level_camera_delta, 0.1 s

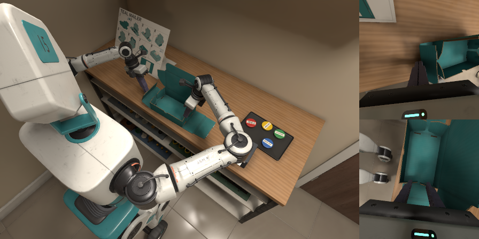R 29 829 610, -21 96 16, 56 -1 83, 48. L -208 847 774, 26 95 -17, 79 -31 -53, 1. Base. Camera 1701, -2 83 56, 100 2 0

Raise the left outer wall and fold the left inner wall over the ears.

R498513498498500500499 L511485494501501500534 B500500500
